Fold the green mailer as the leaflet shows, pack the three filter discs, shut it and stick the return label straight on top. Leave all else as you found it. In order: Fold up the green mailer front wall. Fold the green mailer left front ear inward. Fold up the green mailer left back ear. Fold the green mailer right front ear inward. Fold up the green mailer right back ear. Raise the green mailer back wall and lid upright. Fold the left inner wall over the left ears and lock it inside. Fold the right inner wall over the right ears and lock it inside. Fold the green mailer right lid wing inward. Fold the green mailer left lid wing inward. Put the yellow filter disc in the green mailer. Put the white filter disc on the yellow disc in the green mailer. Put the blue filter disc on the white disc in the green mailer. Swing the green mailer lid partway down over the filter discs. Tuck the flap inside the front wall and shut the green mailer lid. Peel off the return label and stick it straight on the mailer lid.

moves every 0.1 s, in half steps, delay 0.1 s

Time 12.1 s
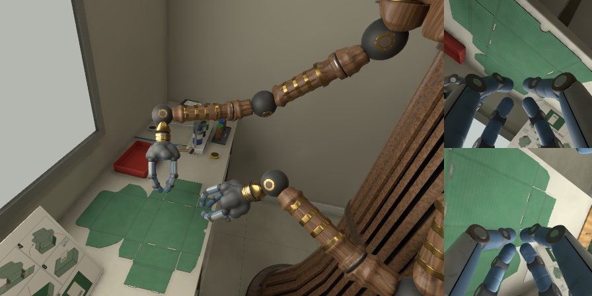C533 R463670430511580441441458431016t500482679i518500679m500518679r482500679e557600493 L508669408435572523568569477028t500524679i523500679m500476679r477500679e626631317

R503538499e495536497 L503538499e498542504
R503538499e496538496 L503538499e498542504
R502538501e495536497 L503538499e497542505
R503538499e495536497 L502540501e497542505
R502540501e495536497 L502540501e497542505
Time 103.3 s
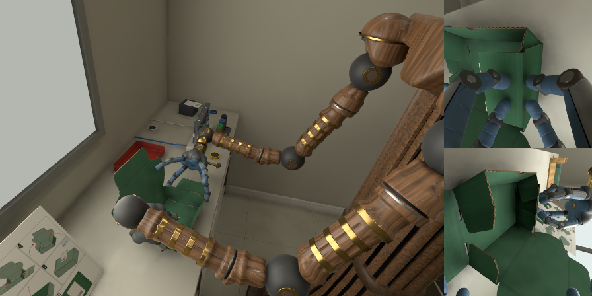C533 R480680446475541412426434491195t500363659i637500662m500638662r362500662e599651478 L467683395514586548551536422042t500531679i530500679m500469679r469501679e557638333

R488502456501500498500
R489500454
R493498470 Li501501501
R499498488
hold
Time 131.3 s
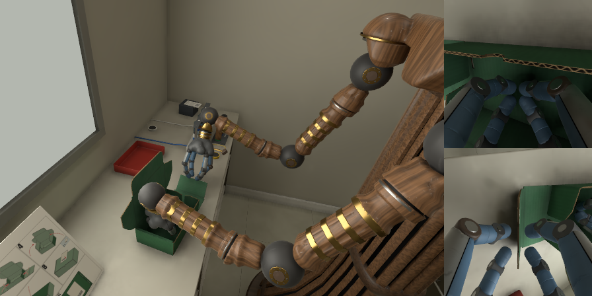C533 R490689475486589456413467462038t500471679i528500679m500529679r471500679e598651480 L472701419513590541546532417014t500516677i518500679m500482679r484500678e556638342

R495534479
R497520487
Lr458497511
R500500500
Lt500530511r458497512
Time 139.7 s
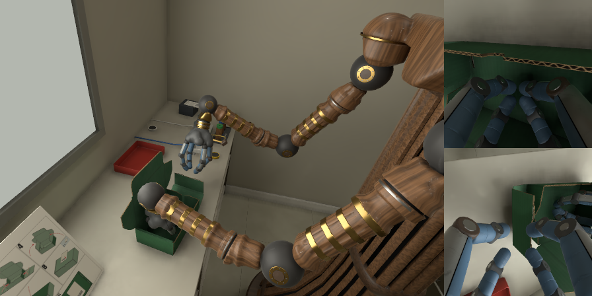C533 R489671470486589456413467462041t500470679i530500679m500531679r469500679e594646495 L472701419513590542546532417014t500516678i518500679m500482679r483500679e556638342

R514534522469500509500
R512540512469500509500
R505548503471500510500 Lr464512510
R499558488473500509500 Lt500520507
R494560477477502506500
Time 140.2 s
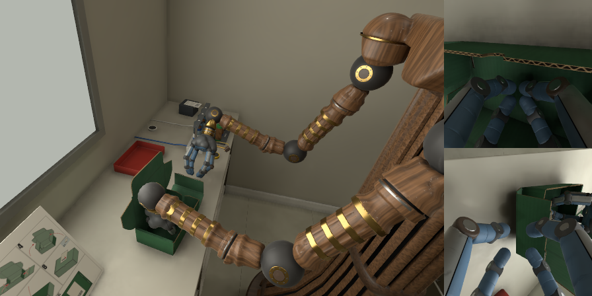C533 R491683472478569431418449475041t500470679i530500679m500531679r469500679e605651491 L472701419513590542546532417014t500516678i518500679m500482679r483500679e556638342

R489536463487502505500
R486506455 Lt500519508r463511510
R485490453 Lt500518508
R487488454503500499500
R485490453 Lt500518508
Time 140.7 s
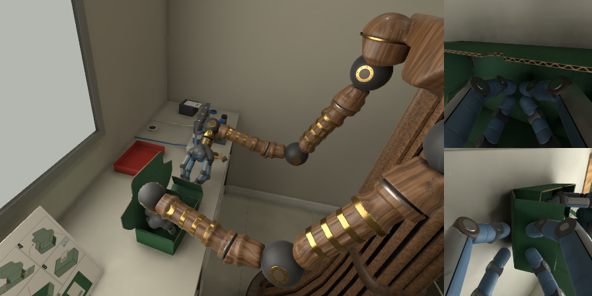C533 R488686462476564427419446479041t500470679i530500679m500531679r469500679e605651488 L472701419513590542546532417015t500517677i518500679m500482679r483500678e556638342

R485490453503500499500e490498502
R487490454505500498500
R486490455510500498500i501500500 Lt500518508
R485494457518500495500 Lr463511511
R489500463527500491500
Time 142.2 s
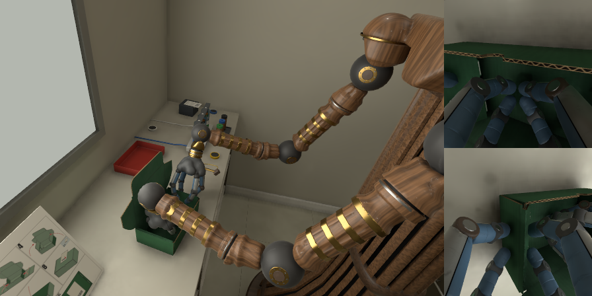C533 R483693445485587452414465463042t500470679i532501679m501531679r469500679e596649486 L473700419513590542546532417016t500518680i518500679m500482679r480500680e556639342

Rm498498500 L509486500518498491500t500516505r466512509
R502502501i498498500 L506492505528498489500t500508502r474509506
L506500510535500488500t500498498r481507504
L507508517535500488500t500488495r486505503
L513516529535500488500t500486495r492501502
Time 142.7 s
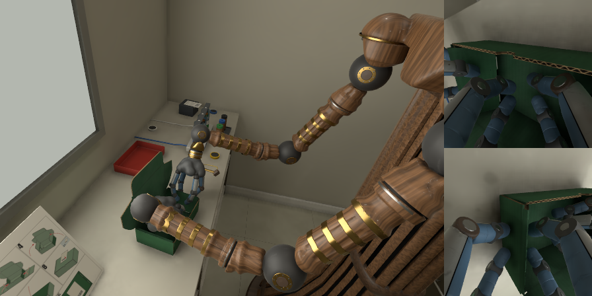C533 R483693445485587453414465463041t500470679i531500679m500530679r469500679e596649486 L473696420519578560550545426029t500531684i518500679m500482679r465511685e558639341

Ri498498499 L517518537535500488500t500490496r495500502
L521522548525500490500t500495498r497499501
L521522553514500494500r498499501
L519518538r498498501
Rr501501500 Lr497498501
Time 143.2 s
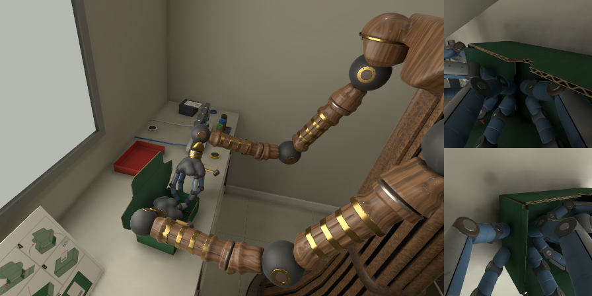C533 R483693445485587453414465463041t500470679i531500679m500530679r469499679e596649486 L477698431524563574554556436016t500518679i518500679m500482679r475504682e558640344

Rm498500499 Lr497498501
Rr501502500 Lr497499501
R502500501497500501500 L503502504r498500501
R503496504487500505500 L505504512500502500500r499500501
R503492508474500507500i499499500r502502500 L508504520497502501500r500501500
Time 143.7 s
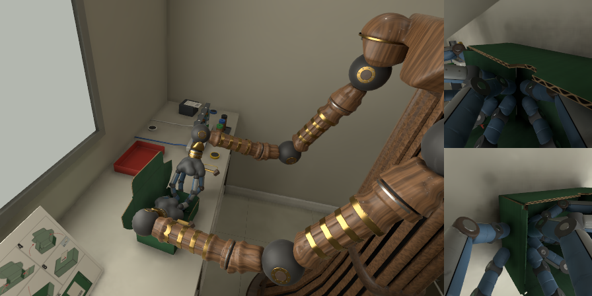C533 R483693445484586451414464464042t500469679i530500679m500531679r468499679e597649486 L477699433524562575554556437016t500518679i518500679m500482679r477500681e558640345

R505488509468500511500m499499500 L511504523r500501500
R505484507465500512500i500501500m501500500 L511504523r500501500
R504486504463500511500i501501500r504503498 L512502521
R504488502463500511500i501501500r505504498 L510502521i502498501m502497501r500502500
R503490499465500512500 L510504521i503497502m503496502
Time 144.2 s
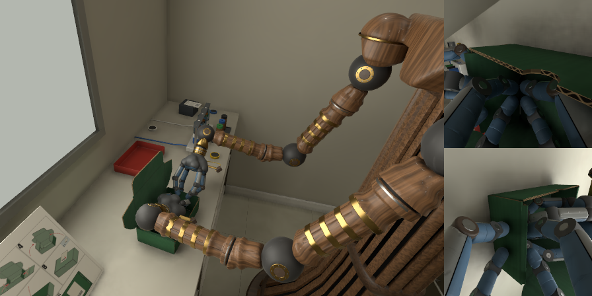C533 R483689448476563426419446480044t500467679i530500679m499531678r467498680e603652486 L479700438524563574553555436012t500518679i515503677m497486677r481499679e558640347

R502494496468500511500t500503499r506505497 L510504521i504496503m504495503r499502500
R502498492473500509500 L511502519i506495504m505493504
R501502489479500507500t500504499r506506498 L510502516i507494504
R500504487481500506500 L512504517i509493505m506491505
R499504484483500507500t500504499r505505499 L512504517t500502501i510492505m507490506
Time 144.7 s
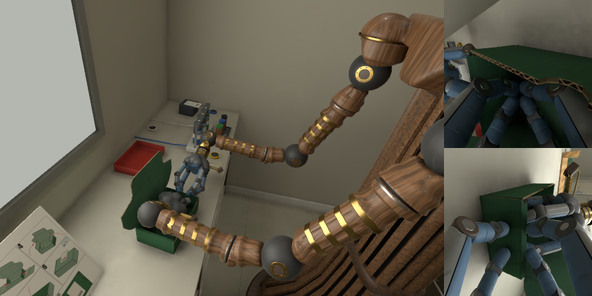C533 R483688449472544415423437493044t500468679i531500679m500531678r469500678e605652486 L479700440524563574553555436009t500516678i513504676m497487676r483500678e558640348

R500502482488498505500m500500501 L512502517i511491506m508488506r497502502
Rt500505499 Li512491506m509487506
Rr505504499 Lt500503501i513490506m510486506
Rm500499500 Li515490506m510485506r496502502
R501502480m500499499 Li516489507m511484507
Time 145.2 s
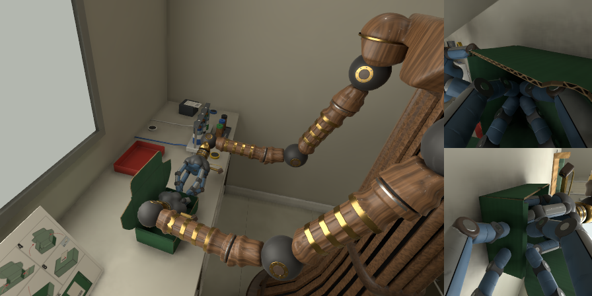C533 R483688449471541413424435495043t500469679i531500679m500532679r469501678e605652486 L479700440524563574553555436009t500516678i512503677m497487676r484500678e558640348

R500508482495500502500t500504498 L513504515i517489507m512483507
R501516485492500503500t500504498r505503499 Lt500504502i518488507m512482507r495502502
R501516485 L512502512i519489507m512482507r495503502
R503514486m499498499r503502500 L510500512t500503502i519490507m512481507
Rt500501500 Li519491507m511482507
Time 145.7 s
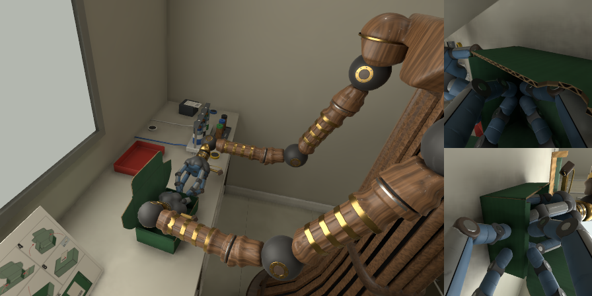C533 R483690450470538412425434497040t500473677i533502679m502533679r472503677e605652486 L479700440524563574553555436014t500518679i516498678m502484678r482500679e558640348

Ri496497499r501500501 Li518493507m509482507r496502502
Rt500498501m496496499r499499502 Lm507483507
Ri495496499m496495499 Li517495507m506483507
Rt500497502m495495499r498498502 Li516496507m505483507
Rt500497502i494496499r497498503
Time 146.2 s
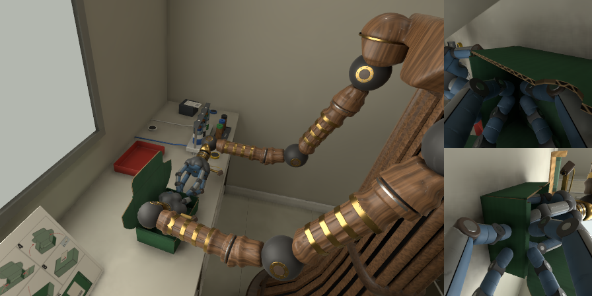C533 R483690450470537412425434498040t500472677i533502680m502532679r473502677e605652486 L479700439524563574554555436015t500518679i518497679m503483679r482500679e558640348

R504510487504498497500t500496502i494495498m495495498 Li516497507m504483507
R504514491506498496500i493495498m495495498r496498503 L508502511i517498507m503483507
R505516494509498495500t500496502m494494498r495497503 L507502508
R504520493509498495500i492494497r495498502 Lt500502501i515499506m502484506
R504522493509498495500t500499500r495499501 L505502507m502486505
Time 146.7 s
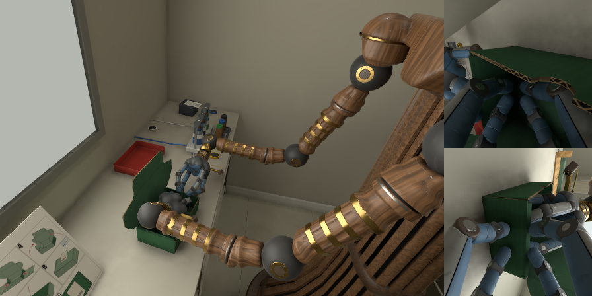C533 R484691450471542414424435494046t500468680i534503680m503533680r470499680e605652486 L479700439524563574553555436020t500518679i522498681m502479681r482500679e558640348

R504524491i491492496m492492497 Li511499504m502488504
R503524490508498497500m491491497r499501499 Li509499502m502490503r497502501
R502524492509500495500t500501500i490490497 L505502507i506498501m502492502
Ri489489497m490489497r501501499 Li504498501m502494502
R504522491i488489496m489489496r502501499 L504502506i502497500m502495501r497501501
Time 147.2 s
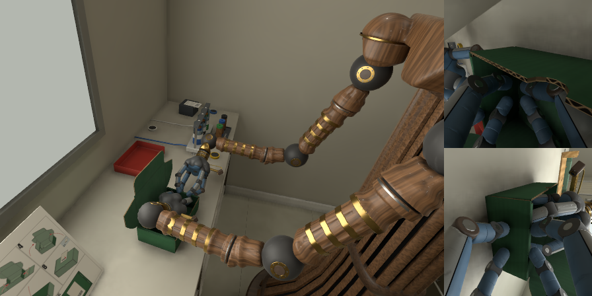C533 R483692450471545415423436492046t500468679i535504680m504534679r467500680e605652486 L480700439524563574553555436023t500518679i526500682m501476682r482500679e558640348

Rt500501499i487488495m488488496 Li500497500m502497501
Li499497500m502498501
R504518493506498496500i486487495m487487496r501500500 Lt500502500i498498499m502500500
R501498498514496494500i486486495m486486496 L500502504500498500500i497498499m502501500
R499478506522496491500i485486495m486486495 L498500499500496500500i496499499m502502500r498501502
R504464515525498490500e489492517 L495494484497498501500t500501501i495501498m501502499
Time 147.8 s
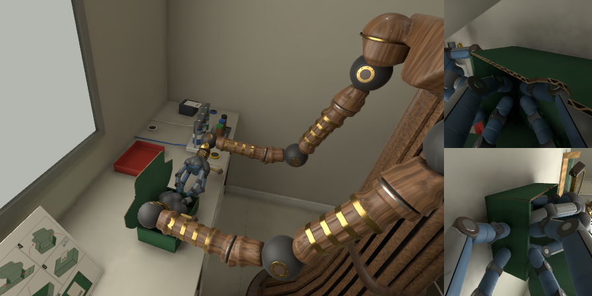C533 R483690450474550417422438488040t500469678i530498679m499529679r469500679e604652487 L479700439524563574554555436022t500518678i523498681m502476681r483501678e558640348

R506454523522500491500 L489488468495498502500i496502498m498505498
R506446538512506486500i497499499m498496498 L490484462489500504500
R504444546499512479500i507507503m507506503 L493482461482500505500t500499499r500499499
R499444551492518476500i510510504m510509504 L494484463479500505500i499501500m499502499r502499499
R497448547490520475500i509508503m509509503 L494488463479500507500r502499499
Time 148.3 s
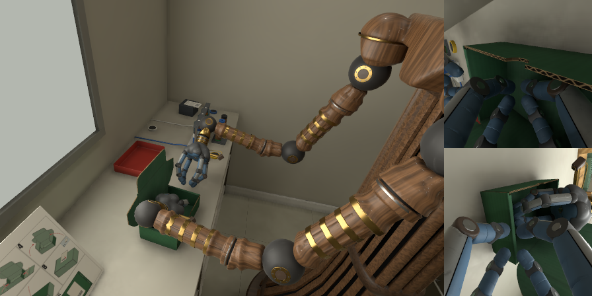C533 R484677460477561424413452488034t500470678i523494676m493523676r469500679e601649492 L476697431521571568553550431018t500519679i519499679m500481680r481501680e559640344

R496456540491520473500 L494492468479500507500t500499500
R494464530489520472500 L494494472479500505500
R488468521489520472500 L496496476479502505500
R480470517489520472500 L496498480479502507500e486490493
R470464516488520474500 L499508484479500507500
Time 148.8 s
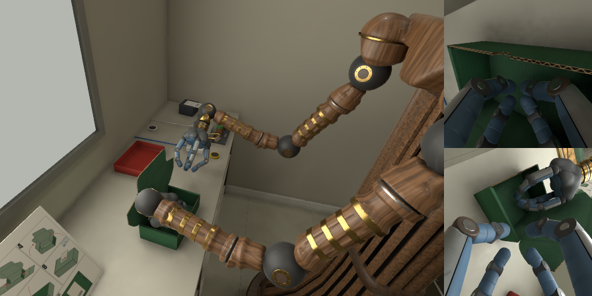C533 R481667469477559423404475510041t500470678i530500679m500530678r469500679e595646497 L474696423516584552550539423016t500518679i518500679m500482679r482500679e558639342

R459456515490522475500 L499518484479500505500
R452450516492522476500 L503532490487500503500
R453452515491518478500 L502536496
R471470508495510487500 L502526496
R491490500497504496500 Lt500505503
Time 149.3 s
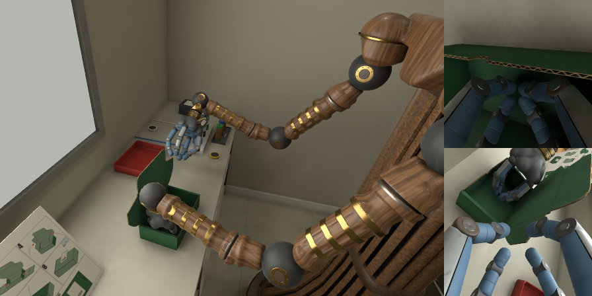C533 R470656474476557422404498528041t500470678i530500679m500530678r469500679e585639503 L473701420513590542549531419012t500514676i518500679m500482679r485499677e557639342

Lt500508505r494503503
Lt500509505r493504503
R499502497502500501500t500502500i498500500m500498500r503500500 Lt500511506r492504504
R497508492t500507500i492500500m500492500r509500500 Lt500512507r491505504
R495514487500498500500t500511500i488500500m500489500r512500500 Lt500513507r490505505
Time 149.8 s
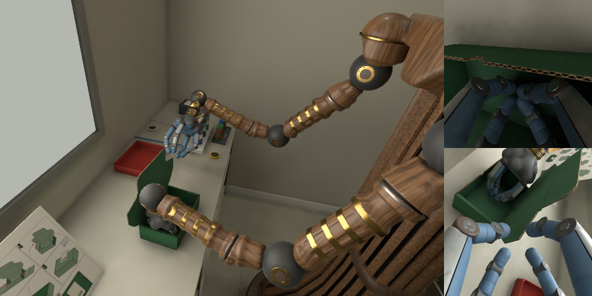C533 R469655474476557422404500529039t500471678i529500679m500530679r471500679e584639503 L473702419513590542549531418010t500511675i518500679m500482679r487497676e557639342

R492518485500498500500t500511500i488500500m500488500r512500499 L504516502t500515508r490506505
R495516484502498501500t500503499i494500497m500495498r506500497 Lt500516508r489505505
R517512479t500512493i481500489m500481489r520500489 Lt500517508r488505505
R538506477t500503500i498500500m500497500r502500500 Lt500518508r488505506
R546506469t500502499i494500498m500496499r503500499 Lt500519508r487505506
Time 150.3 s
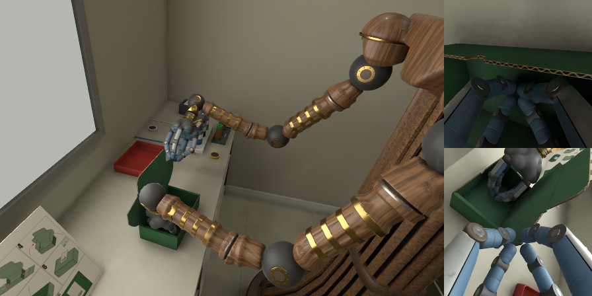C533 R470659470477558422404499528007t500486675i515500676m500513674r488500675e587641500 L473701420513590542549531418011t500513676i518500679m500482679r485500677e557639342

R541506458t500498501 Lt500519509
R529504445e525518481 Lt500519509r486504506
R519502438 Lt500520509r486503506
R510498440i499500500r501501500
R502496441m501500500 Lt500521509r485503507
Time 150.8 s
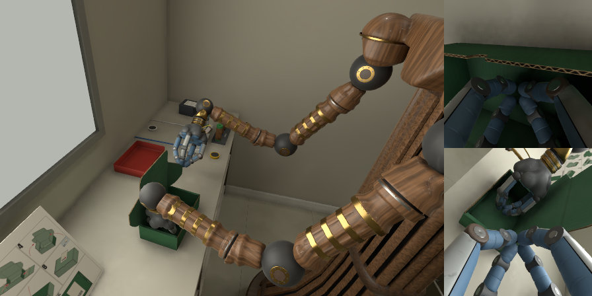C533 R478659460477558422404499528008t500485676i512499675m499512675r487499675e593646495 L473701420512590542549531418013t500514677i518500679m500482679r485501678e557639343

R493498443 Lt500522509
R482498446 Lt500523509r484502507
R471498455t500501500i497500499m502498500r503501499 Lt500523509
R462500459t500502499i496500498m502497499r504501498 Lr483502507
R455500469t500503499i495500497m502496498r505501497 Lt500523509r483501507
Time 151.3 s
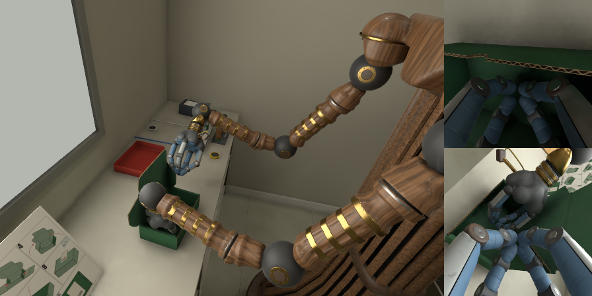C533 R474659446477558422404500528007t500485676i512500676m498512675r488499676e589645492 L473701420512590542549531419013t500515677i518500679m500482679r485501678e557639342

R458498477t500504499i494500497m501495498r506501497 Lr482501507
R493498496t500501500i497500498m501498499r503501499 Lt500524509
R534500517t500498502i502500502m501503502r498501502 Lr481500508
R550500529t500498501i502500501
R547498536r499501501 Lr480500508
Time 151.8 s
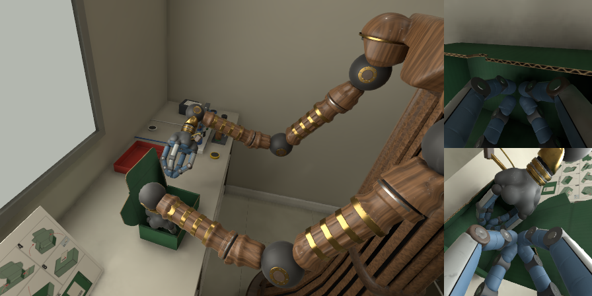C533 R472659445477558422404500528007t500485677i512500676m499512676r487499676e590645491 L473701420512590542549532419014t500515677i518500679m500482679r484502678e557639342

R535498546t500508495i489500493m501489494r512501493 Lt500524509r480499508
R525498548t500511494i485500491m501486492r515501491 L507520499
R514498531i485501491m500486491r515501490 L507508499r479499508
Rt500503499i494501497m500495497r506501497 L508500497r479499508
Rt500495503i505501503m500505503r495501503 L506500496r482499507
